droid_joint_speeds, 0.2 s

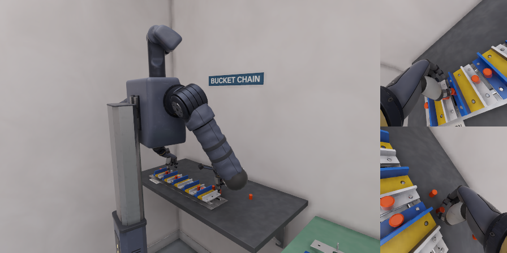R joints 26 17 -72 89 9 -48 33, 425 53 26, 2 2 -100, 75 66 3, 5, tips 15 31 124, 16 59 125, 6 44 64, -10 41 57, -22 41 51. L joints -35 78 -30 121 -21 -44 105, 284 384 74, 2 1 -100, -98 -19 -2, 19, tips 16 -23 125, 16 -70 125, 6 -43 74, -10 -40 66, -21 -40 59. Torso joints 914. Base. Camera -322 -890 617, 50 85 -18, 86 -51 -2

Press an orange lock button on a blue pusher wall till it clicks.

[0.01, -0.02, 0.00, -0.03, 0.01, 0.01, -0.01, 1.00, 0.000, 0.000, 0.000, 0.000, 0.000, 0.000, 0.000, 0.000, 0.000, 0.000, 0.000, 0.000, 0.000, 0.000, 0.000, 0.03, -0.01, 0.00, -0.02, 0.03, 0.03, -0.03, 0.79, 0.002, 0.000, 0.001, 0.000, 0.000, 0.000, 0.000, 0.000, 0.000, 0.000, 0.000, 0.000, 0.000, 0.000, 0.000, 0.002, 0.000, 0.000, 0.00]
